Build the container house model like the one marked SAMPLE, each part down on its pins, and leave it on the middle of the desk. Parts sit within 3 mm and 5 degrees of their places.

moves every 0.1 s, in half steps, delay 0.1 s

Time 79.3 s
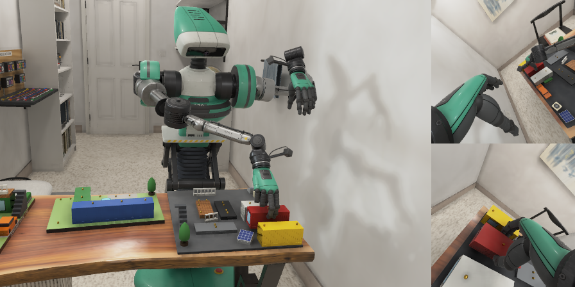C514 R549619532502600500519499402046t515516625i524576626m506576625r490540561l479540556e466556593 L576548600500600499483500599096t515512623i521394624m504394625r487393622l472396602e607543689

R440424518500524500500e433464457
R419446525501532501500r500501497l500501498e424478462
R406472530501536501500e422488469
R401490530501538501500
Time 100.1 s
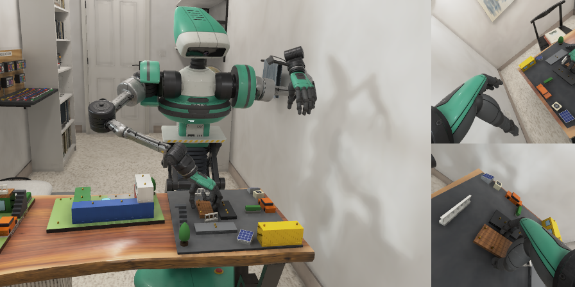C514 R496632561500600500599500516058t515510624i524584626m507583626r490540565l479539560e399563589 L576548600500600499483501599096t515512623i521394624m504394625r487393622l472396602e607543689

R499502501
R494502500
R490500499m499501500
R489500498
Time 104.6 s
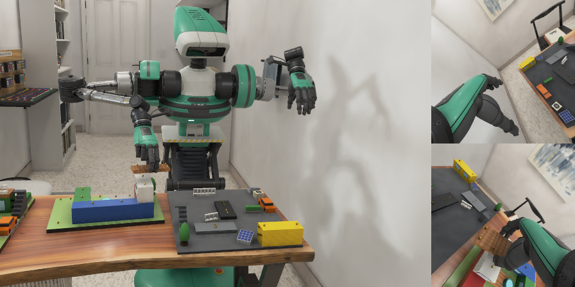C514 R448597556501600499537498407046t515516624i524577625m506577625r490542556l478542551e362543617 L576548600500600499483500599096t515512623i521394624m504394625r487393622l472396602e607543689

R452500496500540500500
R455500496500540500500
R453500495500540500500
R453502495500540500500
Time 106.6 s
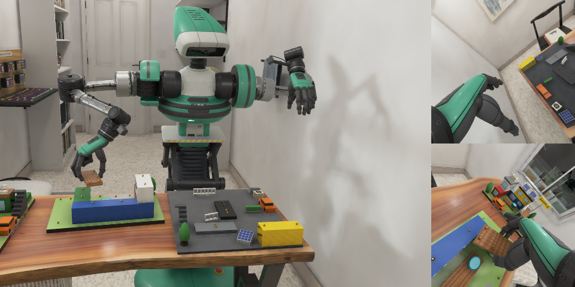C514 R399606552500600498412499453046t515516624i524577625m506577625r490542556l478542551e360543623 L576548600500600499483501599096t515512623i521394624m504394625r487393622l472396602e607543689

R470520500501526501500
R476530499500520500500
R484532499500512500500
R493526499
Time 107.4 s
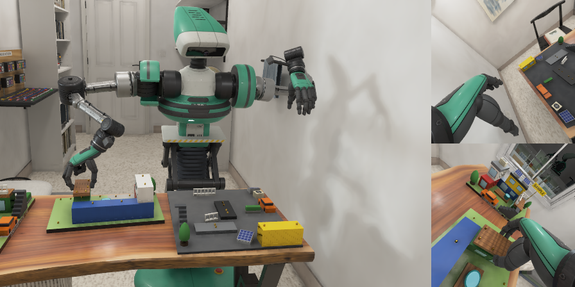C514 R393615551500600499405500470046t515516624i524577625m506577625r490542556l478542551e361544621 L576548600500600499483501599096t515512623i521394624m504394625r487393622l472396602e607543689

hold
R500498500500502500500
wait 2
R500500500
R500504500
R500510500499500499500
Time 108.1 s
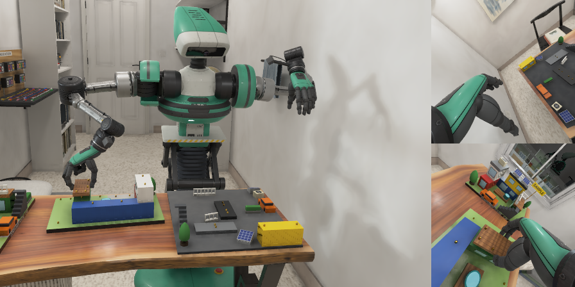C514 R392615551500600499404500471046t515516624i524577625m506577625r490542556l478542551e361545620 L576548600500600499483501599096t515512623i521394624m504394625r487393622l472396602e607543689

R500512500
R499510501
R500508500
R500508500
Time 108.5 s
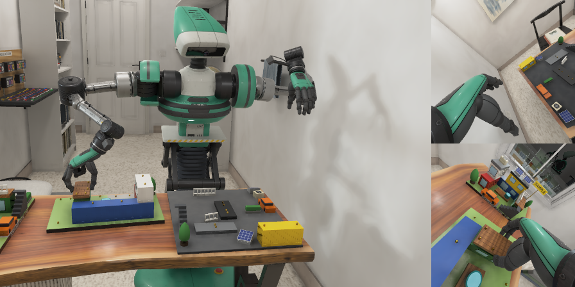C514 R392617551501600498404500471046t515516624i524577625m506577625r490542556l478542551e361545620 L576548600500600499483501599096t515512623i521394624m504394625r487393622l472396602e607543689

R500508500
R500508500t502515498i499492499m500493499r500501500
R500506500
hold
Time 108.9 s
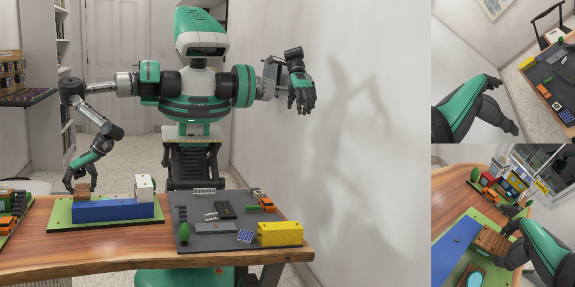C514 R392619551501600498404500471046t515516624i524577625m506577625r490542556l478542551e361545620 L576548600500600499483501599096t515512623i521394624m504394625r487393622l472396602e607543689

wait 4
Rt501510499i499494499m500495499
R500498500t500503500i500498500m500498500
Rt500499500i500501500m500501500
Rt500499500i500502500m500502500
R500498500t500499500i500502500m500502500
R500494500t500498500i500503500m500503500
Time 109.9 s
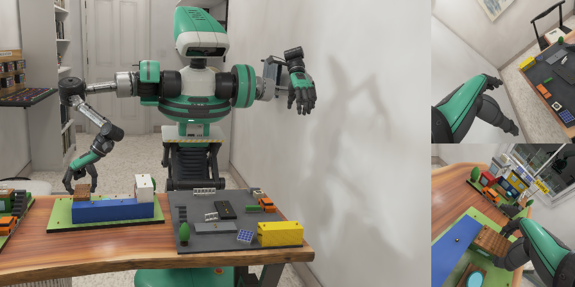C514 R392619551501600498404500471050t515514624i524579625m507579626r490543556l478542551e361546620 L576548600500600499483501599096t515512623i521394624m504394625r487393622l472396602e607543689

R501484501499498501500t500496500i500504500m500504500
R504472501t500497500i500502500m500502500
R514458497500494500500t500495500i500505500m500505500r500498503l501498502
R529450492501490499500t500497500r500497504l500499503
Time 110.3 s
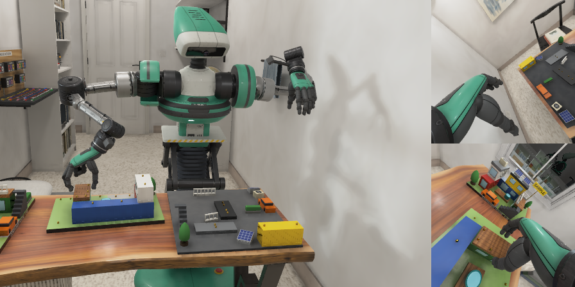C514 R393615551500600497405499470056t515510624i524582625m507582626r490543556l478542551e361545621 L576548600500600499483501599096t515512623i521394624m504394625r487393622l472396602e607543689

R558456488501480499500r500498506l501498506
R581464483500472500500l500499504
R596468480500466500500r500500503e527502454
R603468478500464500500r500500502l500500502e531500449
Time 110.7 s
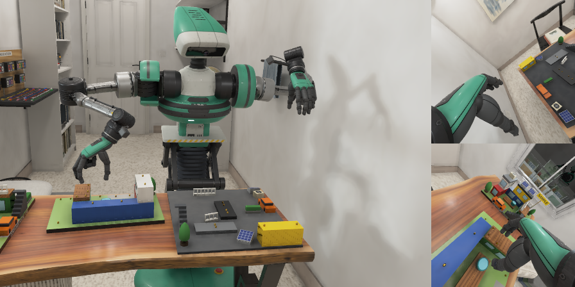C514 R406606548501600498411500455063t515508624i524586625m507586626r490540562l479540556e363545617 L576548600500600499483501599096t515512623i521394624m504394625r487393622l472396602e607543689

R604468479501462499500r500500502e534498449
R604470479501462499500r500500502
R604478477501462499500r500500502l500500502
R605486478501462499500
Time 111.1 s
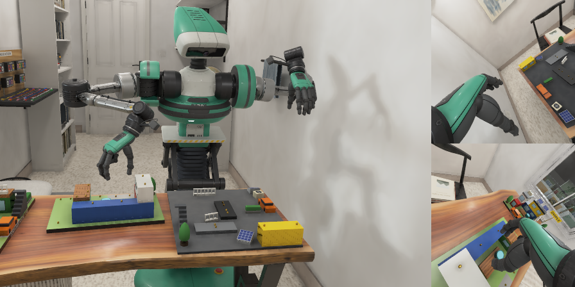C514 R428599544501600499426500433063t515508624i524586625m507586626r490540565l478540558e370545606 L576548600500600499483501599096t515512623i521394624m504394625r487393622l472396602e607543689

R605496478500462497500
R605506478499462499500
R603520478499462499500e555508458
R603530478501462499500
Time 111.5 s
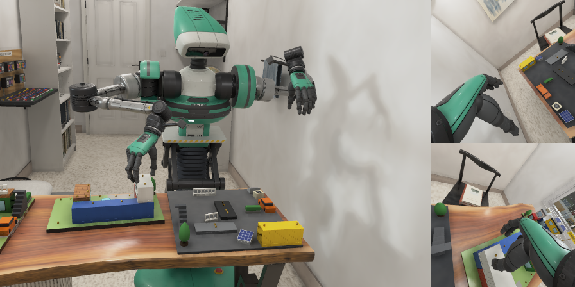C514 R450600539502600500447501415063t515508624i524586625m507586626r490540566l478539560e381547595 L576548600500600499483501599096t515512623i521394624m504394625r487393622l472396602e607543689

R601534480501464499500
R601538480499464499500
R601538480499464499500
R601540480500464497500e567514475
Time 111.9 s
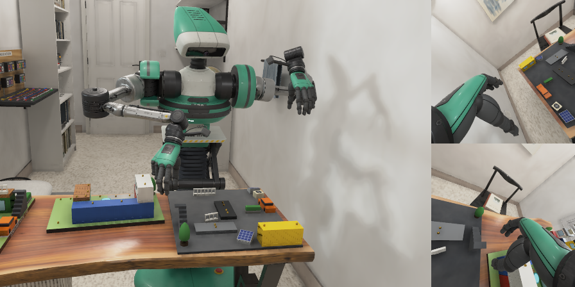C514 R471607535502600501472501404063t515508624i524586625m507586626r490540566l478539560e394550588 L576548600500600499483501599096t515512623i521394624m504394625r487393622l472396602e607543689

R600538478500464497500
R600536478499464499500
R597538481499464499500
R591536481500466497500
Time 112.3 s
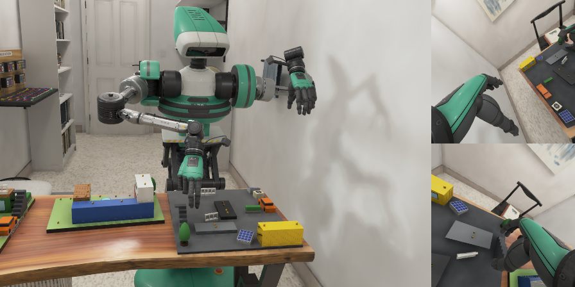C514 R493614530502600502498502400063t515508624i524586625m507586626r490540566l478539560e409553583 L576548600500600499483501599096t515512623i521394624m504394625r487393622l472396602e607543689

R577538482500472497500e562514495
R563538485500478497500e554512498
R539542490499486499500
R520544496499492499500
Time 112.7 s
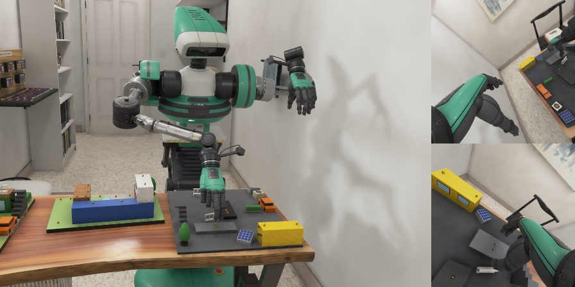C514 R508622527502600503517502402063t515508624i524586625m507586626r490540566l478539560e423557581 L576548600500600499483501599096t515512623i521394624m504394625r487393622l472396602e607543689

R507536498
R500522497
R500512500500500500500
hold
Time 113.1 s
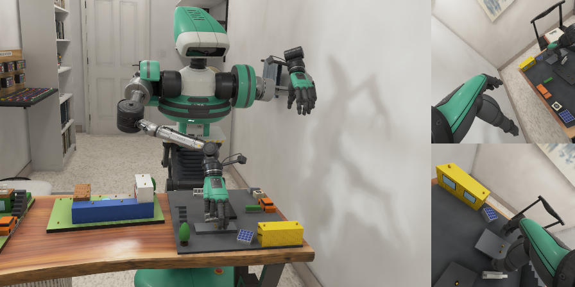C514 R510628527502600502519502402063t515508624i524586625m507586626r490540566l478539560e426560582 L576548600500600499483501599096t515512623i521394624m504394625r487393622l472396602e607543689

R500500500
hold
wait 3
R499506501497500500500
R499514501494500500500
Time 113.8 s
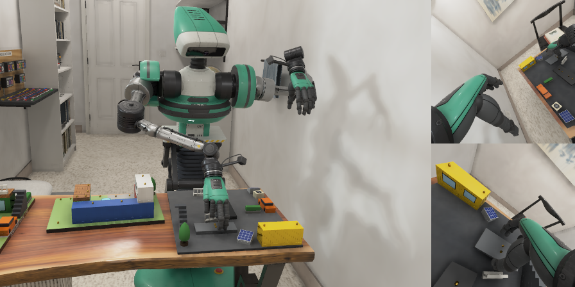C514 R510629527502600502519502402063t515508624i524586625m507586626r490540566l478539560e426560582 L576548600500600499483501599096t515512623i521394624m504394625r487393622l472396602e607543689

R499518501
R500516500
R500514500
R500510503
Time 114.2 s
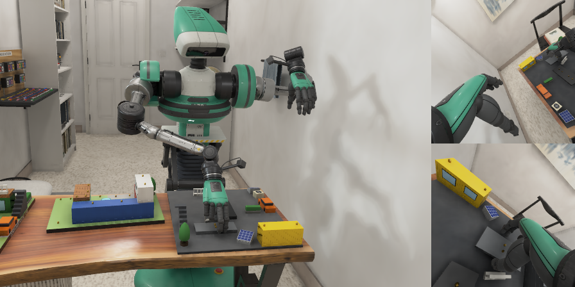C514 R510632527502600500519499402063t515508624i524586625m507586626r490540566l478539560e427562583 L576548600500600499483501599096t515512623i521394624m504394625r487393622l472396602e607543689

R499504501
hold
Rt500503500i500497500m500497500
Rt500505500i500495500m500495500
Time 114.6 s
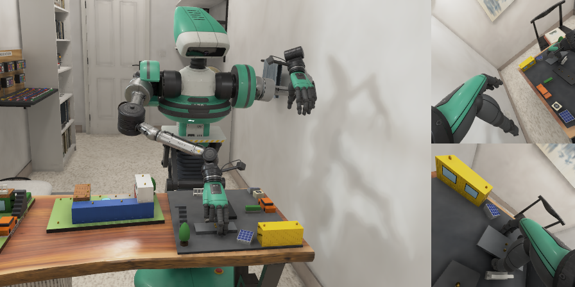C514 R510633527502600500519499402063t515508624i524586625m507586626r490540566l478539560e427563583 L576548600500600499483501599096t515512623i521394624m504394625r487393622l472396602e607543689

Rm500495500
Rt500505500i500495500m500495500
Rt500504500i500495500m500494500
Rt500499500i500499500m500500499
Rt500505500i500498500m500498499l501500499
Rt501512499i499497500m499496499r500500497l501500498
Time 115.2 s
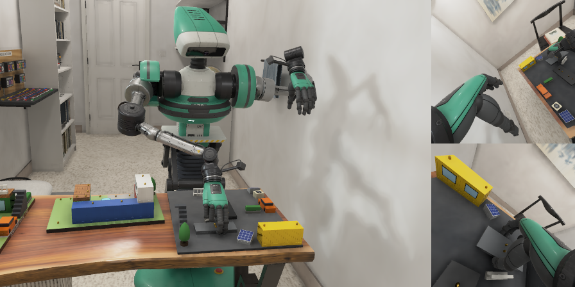C514 R510633527502600500519499402054t515511625i524580626m507580625r490540566l478539560e427563583 L576548600500600499483501599096t515512623i521394624m504394625r487393622l472396602e607543689

R500498500t501516498i499494499m499493499l501500497
R500484500r500500497
R499466501t500515498i500491499m500491498r500500497l500500498
R494442503500504500500r500500497l500500498e484470491
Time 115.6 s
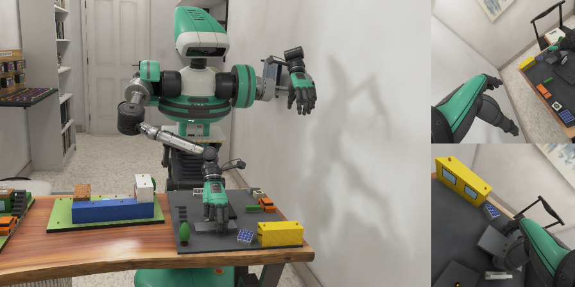C514 R510631527502600500519499402051t515514624i524580625m506580625r490540563l479540557e427562583 L576548600500600499483500599096t515512623i521394624m504394625r487393622l472396602e607543689

R486424506500510500500l500500498e478462488
R469408510499520501500i499492499r500500497l501501498e469458490
R457408517500528500500e466462493
R446426520500536500500r500501497l500501498
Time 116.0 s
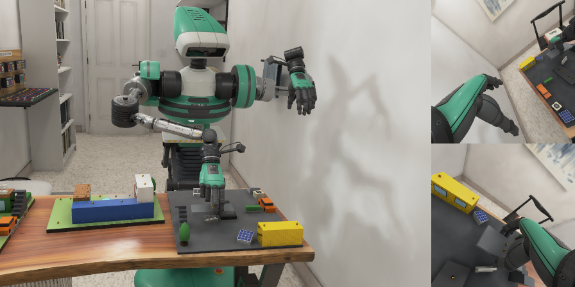C514 R505615528502600499509499400051t515513624i524579625m506580625r490540559l479540554e422556581 L576548600500600499483500599096t515512623i521394624m504394625r487393622l472396602e607543689

R440454523501540501500
R440470523501540501500
R438474522501540501500t501515498r499501499l500501498
R437474523500540503500
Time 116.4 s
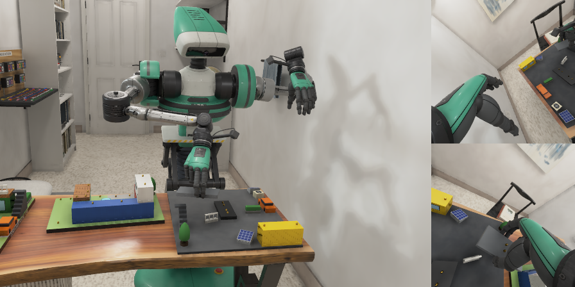C514 R493606533502600498482499402051t515513624i524579625m506579625r490541557l479541553e414552581 L576548600500600499483500599096t515512623i521394624m504394625r487393622l472396602e607543689

R439474525500542503500
R439476525500542500500r500501499e477490504
R440476523500542500500
R438478522501540501500
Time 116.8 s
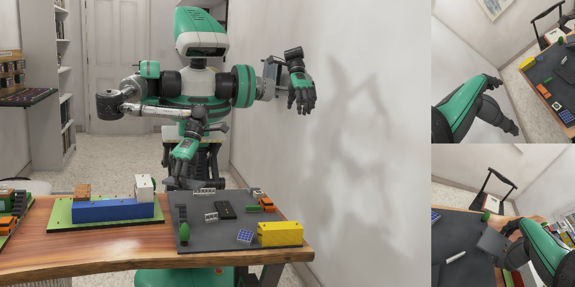C514 R480600538502600497454499411051t515513624i524579625m506579625r490542556l478542551e408550582 L576548600500600499483500599096t515512623i521394624m504394625r487393622l472396602e607543689

R438484522501540501500e476488505
R437490523501542501500e475472504
R437490523500542503500e475462504
R439490525500542503500e476462505
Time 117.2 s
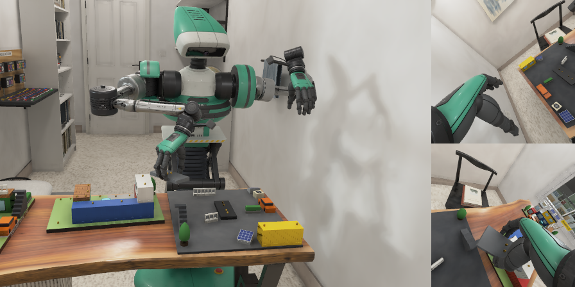C514 R468597542501600497430499428051t515513624i524579625m506579625r490542556l478542551e403547583 L576548600500600499483500599096t515512623i521394624m504394625r487393622l472396602e607543689

R440492523500542500500e478462506
R440494523500540500500e472460509
R441494522500538500500e473462511
R447494519501534501500e479466511
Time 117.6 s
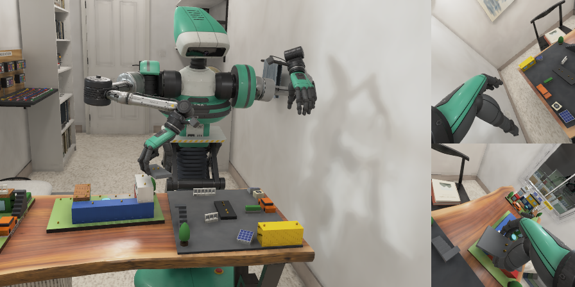C514 R455596547500600497413498451051t515513624i524579625m506579625r490542556l478542551e397539585 L576548600500600499483500599096t515512623i521394624m504394625r487393622l472396602e607543689

R455498516501530501500e483472509
R466510512501524501500e489480506
R475524509500518500500e494490503
R487526505500510500500e503490500
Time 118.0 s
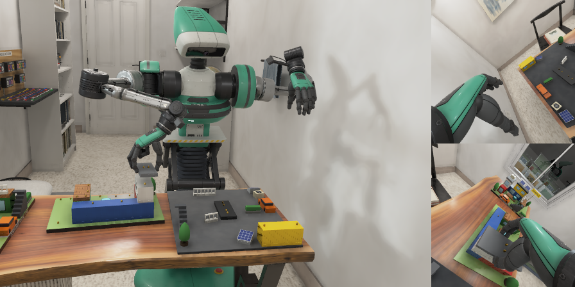C514 R446597551499600497405498469051t515513624i524579625m506579625r490542556l478542551e393533587 L576548600500600499483501599096t515512623i521394624m504394625r487393622l472396602e607543689

R494520503e504494498
R499510501e504496498
Re500498500
hold
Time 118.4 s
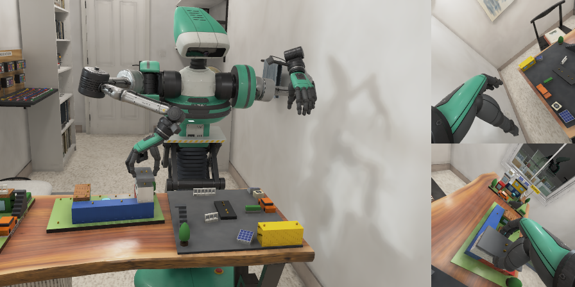C514 R445601551499600497404498472051t515513624i524579625m506579625r490542556l478542551e393532587 L576548600500600499483500599096t515512623i521394624m504394625r487393622l472396602e607543689

hold
hold
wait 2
R500502500503500500500
R499506499506500500500
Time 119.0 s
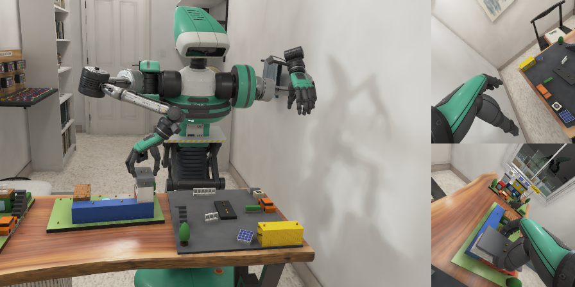C514 R445601551499600497404498472051t515513624i524579625m506579625r490542556l478542551e393532587 L576548600500600499483500599096t515512623i521394624m504394625r487393622l472396602e607543689

R499510499506500500500
R499510499506500500500
R499506501
R499504501
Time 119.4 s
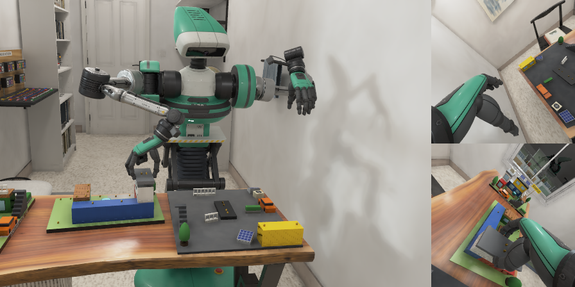C514 R445603551499600502404500472051t515513624i524579625m506579625r490542556l478542551e394533587 L576548600500600499483501599096t515512623i521394624m504394625r487393622l472396602e607543689

R500504500
R500508500
R500508500
R500508500
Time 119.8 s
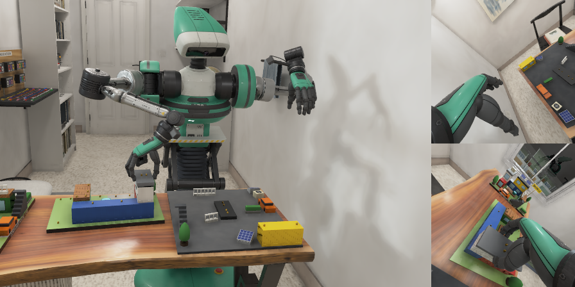C514 R445604551499600502404500472051t515513624i524579625m506579625r490542556l478542551e394533587 L576548600500600499483501599096t515512623i521394624m504394625r487393622l472396602e607543689

R500506500
hold
R499502501
hold
hold
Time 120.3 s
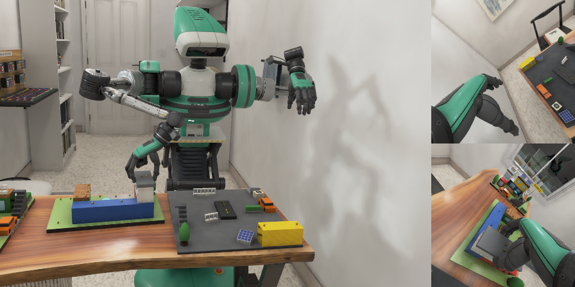C514 R445605551499600502404500472051t515513624i524579625m506579625r490542556l478542551e394534587 L576548600500600499483501599096t515512623i521394624m504394625r487393622l472396602e607543689

R500500500
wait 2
Rt501509500i500496500m500496500
Rt500501500i500499500m500499500
Rt500499500i500501500m500501500
R500498500t500499500i500502500m500502500
Rt500498500i500502500m500502500
R500496500t500498500i500503500m500503500
R500484500t500496500i500504500m500504500
R501470499t500498500r500498502l500499501e501474501
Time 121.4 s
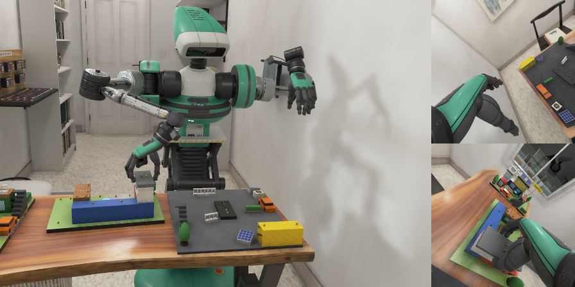C514 R445605551499600502404500472058t515510624i524582625m506583625r490542556l478542551e394534587 L576548600500600499483501599096t515512623i521394624m504394625r487393622l472396602e607543689

R505458491500496500500r500498506l501498505e507456501
R514454483500490500500t500503500i500497500m500497500r500498510l501497509e514454500
R529466466500482500500t500509500i500491500m500491500e521468495
R539484452499472499500t500502500i500499500m500498500e529488489
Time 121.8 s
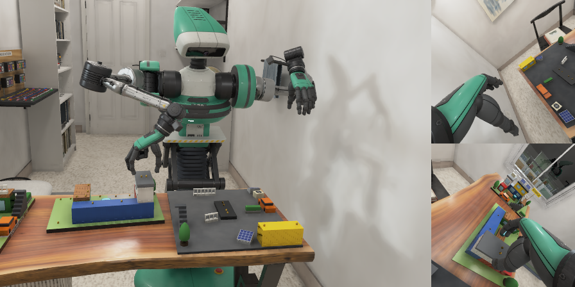C514 R447597548499600501405500467059t515509624i524583625m506584625r490540563l479539557e395527587 L576548600500600499483501599096t515512623i521394624m504394625r487393622l472396602e607543689

R546502439499466499500t500506500i500498500m500498500r500501500l500501500e535498486
R551512433500462497500t500501500i500498500m500498500r500501500l500501500e539504484
R554520430499462499500t500504500i500495500m500495500e546508483
R554528430499460499500t500504500i500495500m500495500r500500501e545514484
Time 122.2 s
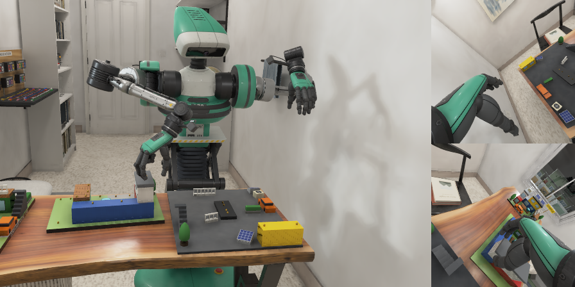C514 R457597536500600502416501445049t515515625i524579625m506579626r490541566l479539559e403525584 L576548600500600499483501599096t515512623i521394624m504394625r487393622l472396602e607543689

R554532430497460497500t500504500i500495500m500495500e543518486
R554532430498460496500t500504500m500497500
R554532430498462496500t500505499m500497499r500500499
R553530429497462497500t500501500m500499500r500499500
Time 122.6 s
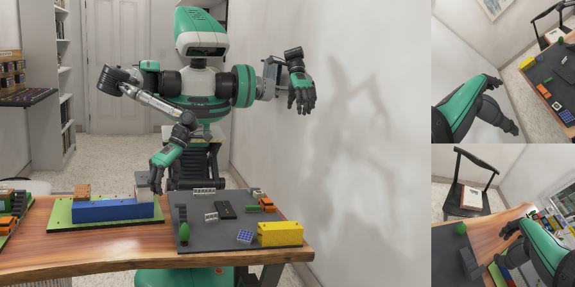C514 R468603521500600501435501424039t515519625i524573625m506574625r490541566l479540560e412529581 L576548600500600499483501599096t515512623i521394624m504394625r487393622l472396602e607543689

R553530432497462497500t500501500
R550532435499462499500t500499500m500501500
R545534443497468497500e548526496
R537540452497474497500r500501500
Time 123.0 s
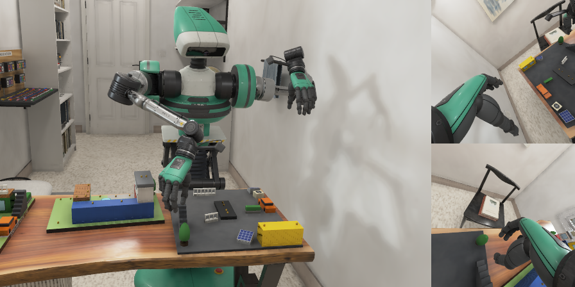C514 R479610507501600501457501410038t515520624i524573625m506573625r490540566l479540560e422535579 L576548600500600499483501599096t515512623i521394624m504394625r487393622l472396602e607543689

R523544469497482497500
R512546484499490499500
R505538494
R501526499
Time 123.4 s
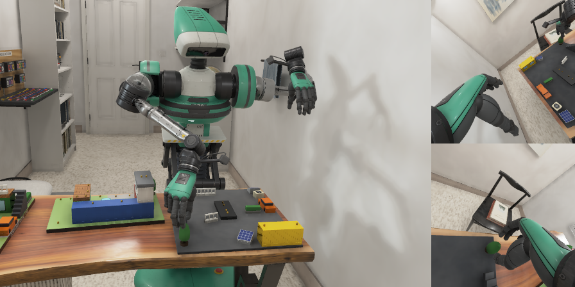C514 R484618501501600501468501405038t515520624i524573625m506574625r490540566l479540560e429541579 L576548600500600499483501599096t515512623i521394624m504394625r487393622l472396602e607543689

R500512500
hold
R500500500
hold
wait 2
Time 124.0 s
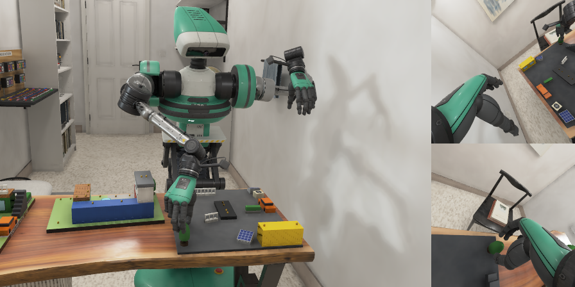C514 R484621501502600500468501405038t515520624i524573625m506574625r490540566l479540560e431544579 L576548600500600499483501599096t515512623i521394624m504394625r487393622l472396602e607543689

hold
R500506503500498500500
R499514504
R499520501497498500500
R500518500497500500500
R500516500
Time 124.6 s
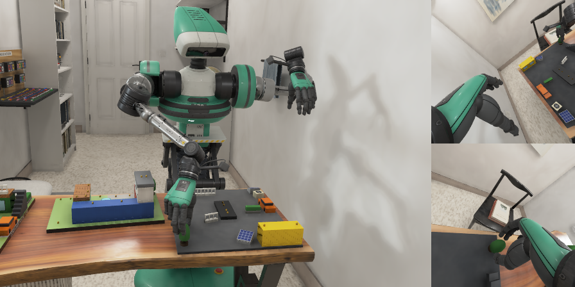C514 R483623501502600500469500405038t515520624i524573625m506574625r490540566l479540560e430545579 L576548600500600499483501599096t515512623i521394624m504394625r487393622l472396602e607543689

R500510500
hold
hold
Rt500502500i500497500m500498500
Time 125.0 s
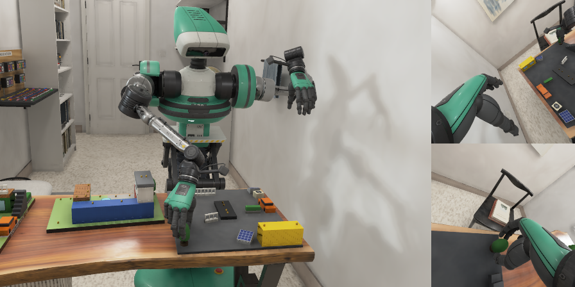C514 R484626501502600499468500405038t515520624i524573625m506574625r490540566l479540560e431546579 L576548600500600499483501599096t515512623i521394624m504394625r487393622l472396602e607543689

Rt500504500i500495500m500496500
Rt500504500i500495500m500496500
Rt500504500i500495500m500496500
Rt500503500i500495500m500496500
Rt500503500i500495500m500496500
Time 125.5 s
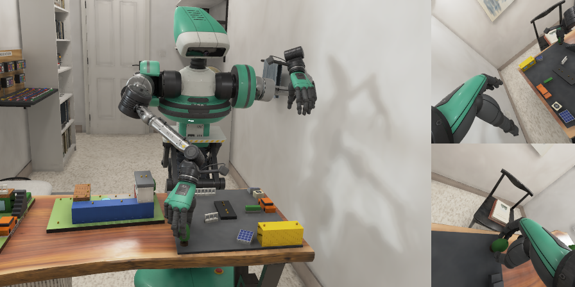C514 R484626501502600499468500405030t515524624i524568625m506569625r490540566l479540560e431546579 L576548600500600499483501599096t515512623i521394624m504394625r487393622l472396602e607543689

Rt500499500i499500500m500496500
Rm500495500
Rt500503500i499497499m500499500
Rt501510498i500493499m500498499r500500498l500500499
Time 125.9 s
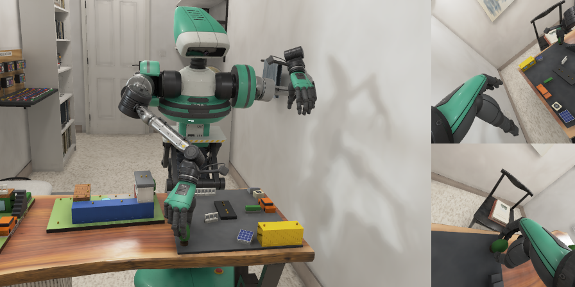C514 R484626501502600499468500405028t515523624i523567626m506565625r490540566l479540560e431546579 L576548600500600499483501599096t515512623i521394624m504394625r487393622l472396602e607543689

Rt501514497i500492498m500498498r500500497l500500497
Rt501512497m500497498
R499498501m500496499r500500497
R497486503r500500497l501501498
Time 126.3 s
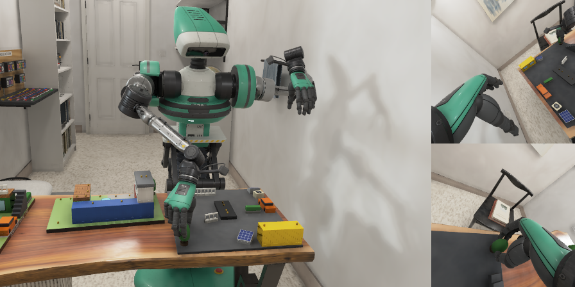C514 R484626501502600499468500405025t515525624i524565626m506566625r490540564l479540557e431546579 L576548600500600499483501599096t515512623i521394624m504394625r487393622l472396602e607543689

R493472502500498500500t502511498i499492498l501501498
R477462504500496500500t502512498r500500497l501501498
R456460509500492500500m499495498r500500497l500500498e442462498
R428466515500488500500l500500498e415460503
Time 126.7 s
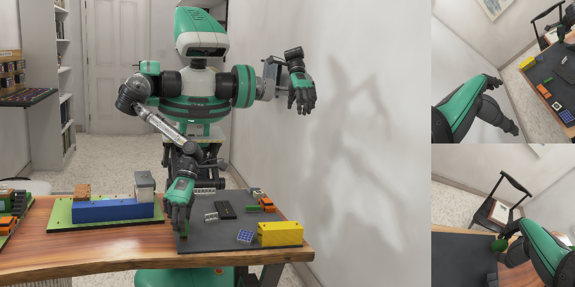C514 R482621502502600499470500405025t515525624i525565626m507565625r490540561l479541555e427543579 L576548600500600499483500599096t515512623i521394624m504394625r487393622l472396602e607543689

R406476519501484499500t502513497i498492498r500501497l500500498e396466512
R393482521503482500500i498491498l500501498e388472524
R392480522503482500500t502515496m500495498e389476534
R390480524500482500500r499501499l500501499e392482542
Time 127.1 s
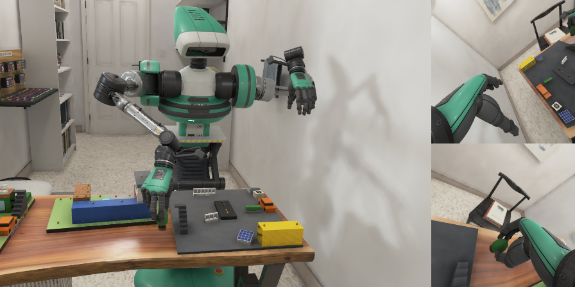C514 R464615505502600499480500402025t515525624i524565626m506565625r490541557l479541552e407536582 L576548600500600499483500599096t515512623i521394624m504394625r487393622l472396602e607543689

R390480524500480500500i498490497e398484550
R390480524500480500500r499501499l500500499
R390480524503482500500
R390484524503482500500
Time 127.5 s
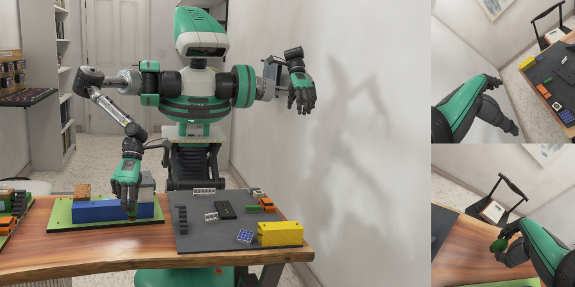C514 R441611510502600499494499400025t515525624i524565626m506565625r490542556l478542551e385532592 L576548600500600499483501599096t515512623i521394624m504394625r487393622l472396602e607543689

R390482521500480500500
R390482521500480500500e435500573
R390480524500482500500
R390480524501482501500
